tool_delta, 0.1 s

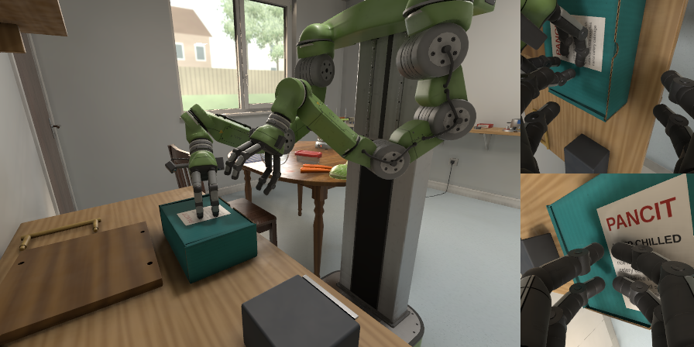R -134 247 539, 15 79 -60, -20 62 76, 6, tips 19 -10 147, 18 12 147, -18 13 147, -18 -10 147. L -36 196 603, -49 82 -28, 66 56 50, 96, tips 19 56 147, 18 -56 147, -18 -56 147, -18 56 147. Base. Camera 352, -1 28 96, 100 4 0

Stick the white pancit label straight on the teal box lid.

R479513501500499501511t500500500i500511503m500510503r500500500 L475487476508503487504t500502500i500498500m500498500r500501500 B500500500
